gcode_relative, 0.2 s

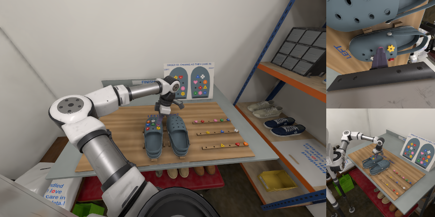R 628 172 112, -26 19 -95, -89 -42 16, 0. Base. Camera 250 26 570, 71 23 -66, 31 -95 0

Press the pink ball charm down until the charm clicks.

G91 G1 X-2.9 Y2.2 Z-9.3 A0.6 B-0.1 C0.0 S0.1
